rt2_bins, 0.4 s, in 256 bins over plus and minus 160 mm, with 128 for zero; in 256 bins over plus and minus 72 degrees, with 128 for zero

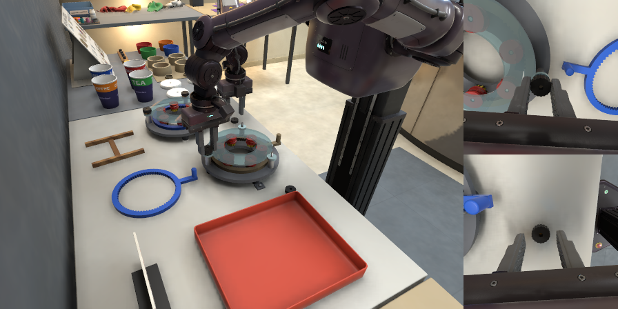R 314 -225 40, 0 -1 -100, -100 0 0, 42. L 502 -5 83, 0 0 -100, 99 13 0, 26. Base. Camera 719 587 519, -35 -73 -59, -90 43 1

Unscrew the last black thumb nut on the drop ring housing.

0 128 128 128 128 128 128 158 128 128 128 128 128 213 234 128 128 128
